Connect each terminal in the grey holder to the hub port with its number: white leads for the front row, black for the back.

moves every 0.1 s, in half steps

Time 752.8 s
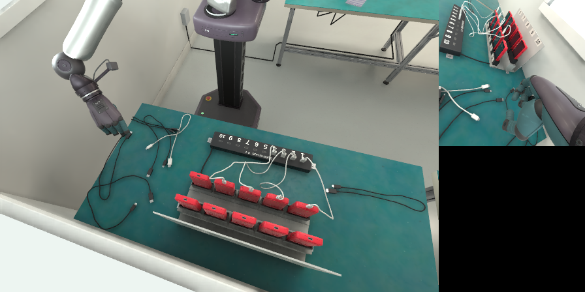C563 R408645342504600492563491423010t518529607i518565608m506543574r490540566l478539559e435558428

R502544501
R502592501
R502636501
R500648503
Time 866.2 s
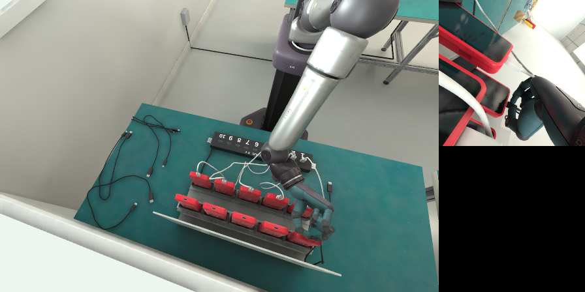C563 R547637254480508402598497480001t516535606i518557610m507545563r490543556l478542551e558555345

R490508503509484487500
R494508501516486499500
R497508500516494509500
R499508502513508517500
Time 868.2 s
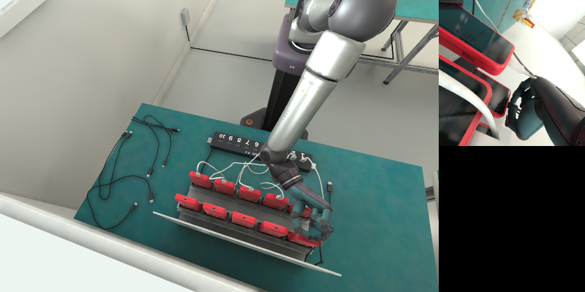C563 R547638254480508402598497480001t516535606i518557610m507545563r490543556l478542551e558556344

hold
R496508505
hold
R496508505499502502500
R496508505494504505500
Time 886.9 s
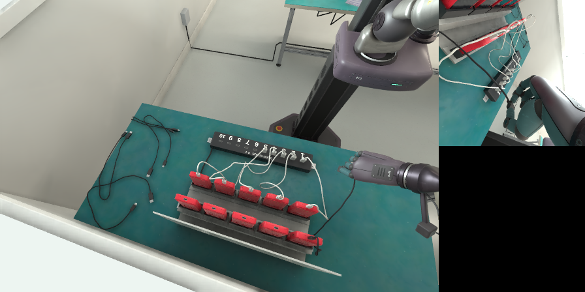C563 R588640302517587546403506523004t518532607i519558609m507545563r490543556l478542551e624536341

R475342524462504484500t502519488i503480486
R473342527463506486500
R469344529462506487500
R462344532462506487500
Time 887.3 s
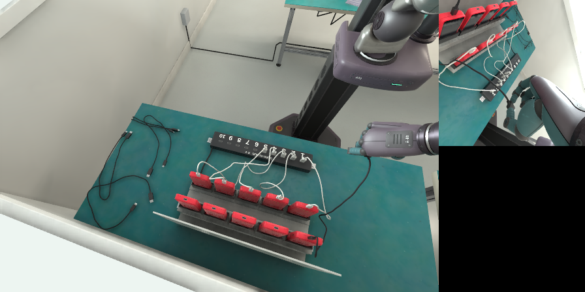C563 R584617305524593527404518523004t518532607i519558609m507545563r490543556l478542551e622521362

R458346534461508489500
R451350536462508492500
R446354540459510495500t502514491i502484489r500500499l500500499
R438358544460510498500t502510494i502488493m500500499r500501499l500501499
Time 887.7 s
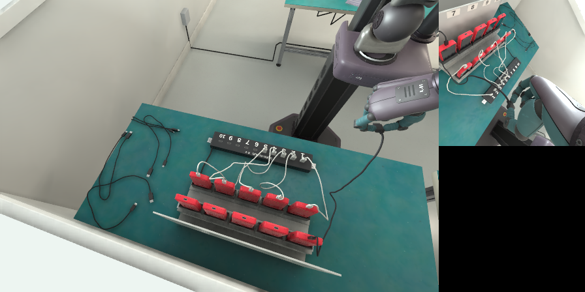C563 R578594308530595506406528522004t518532607i519558609m507545563r490543556l478542551e622514381

R429364549457512501500t502508495i501489494
R417376556456514505500
R407392563454514508500i498489493
R396420567453516513500
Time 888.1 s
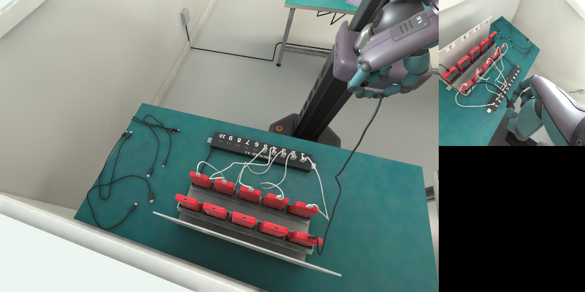C563 R566575315528594483407531521004t518532607i518558609m507545562r490544555l478543550e624511396

R389450570454516518500
R387494569455514524500
R391532564456514530500t500510494m500500501r500499500l501499501
R399570560456512532500t501512493i503487492
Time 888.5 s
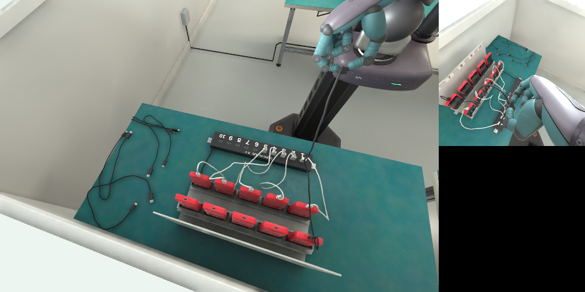C563 R549571324516590459406527521005t519532607i518558609m507545562r490544555l478542550e628511406

R411598554460510535500t501513492i503485491
R423622548461508536500t501515491i504483489
R438632541464506536500t501517490i503482488
R455618531470504530500t502519488i504480486
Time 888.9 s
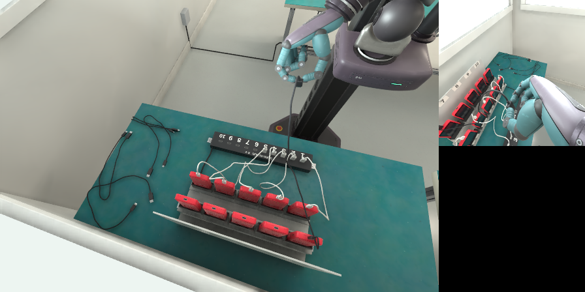C563 R535586330499581441403514521004t519532607i518558609m507545563r490543556l478542551e629511408

R471594523477504525500
R480574517483504520500
R484564515485502517500e468500459
R483562513488502513500t501515491i504484489m500500499r499501500l500501499e458502459
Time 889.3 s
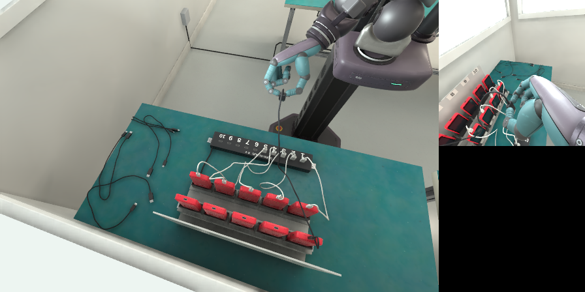C563 R531599333489573433403505522004t519532607i518558609m507545563r490543556l478542551e625511401

R481582513487500515500t500510494i502488493r499501499
R477610515484500515500t500509495i502489494
R475634517487500515500
R477648515490500510500t500510494i502488493
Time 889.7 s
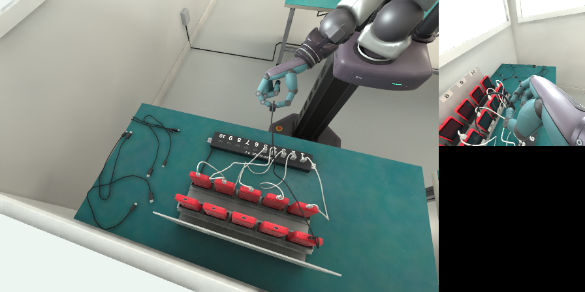C563 R527613334483567428402499521005t519532608i518558609m507545562r490544555l478543550e613513391

R479652515t501512493i503486492m500500501r500500501l501499501
R483654513t501514491i504485490
R486656512t501516491i504483489
R488656509t501518489i504481487e364620398
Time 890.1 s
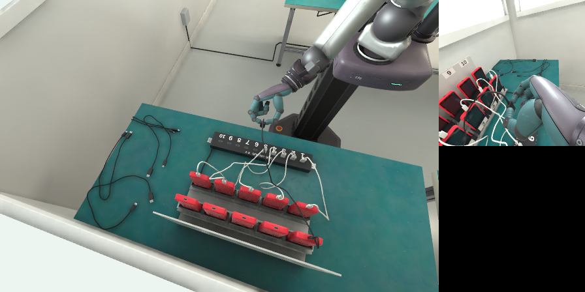C563 R524636336482565426402497521004t519532607i518558609m507545563r490543556l478542551e590524374

R491658508t501515491i504484489
R494656505t500511494i503488493m500500499r500500499l500501499
R498640506i503487492
R499616504t500510494i501488493
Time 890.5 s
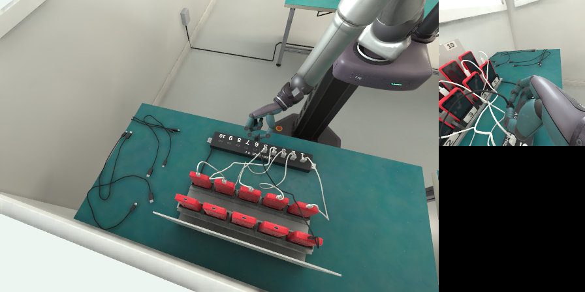C563 R522660337482565426402497521004t518532607i523558609m507545562r490543555l478542550e571544361

R502578504t502511493i498486491
R503544502t502509495i498488493
Rt501508495i502489494
Rl500499501
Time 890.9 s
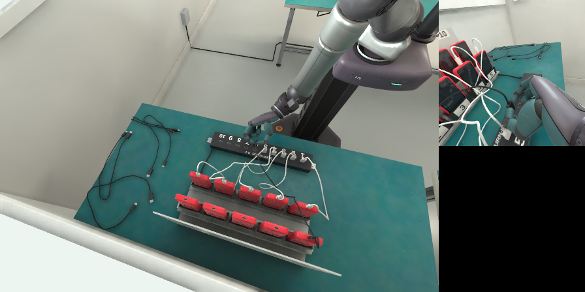C563 R522670337482565426402497522004t518532607i518558609m507545562r490543555l478543550e566554358

Rm500500501
hold
hold
hold
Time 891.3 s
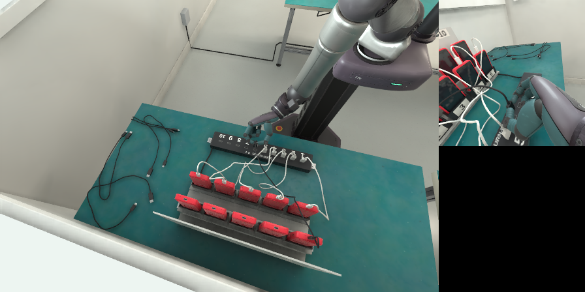C563 R523670337482565426402497522004t518532607i518558609m507545563r490543555l477542551e565554358

hold
R503498500
hold
hold
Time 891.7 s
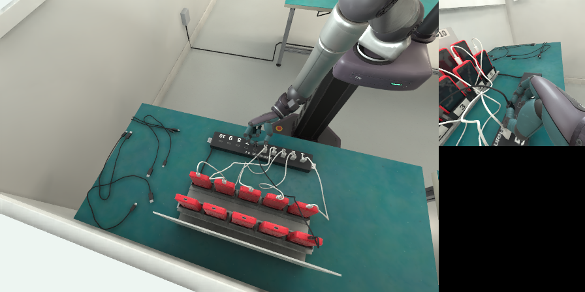C563 R523670337482565426402497522004t518532607i518558609m507545563r490543555l477542551e566554358

hold
hold
R503508502492498501500
R505518506486494502500
R505524506483494503500
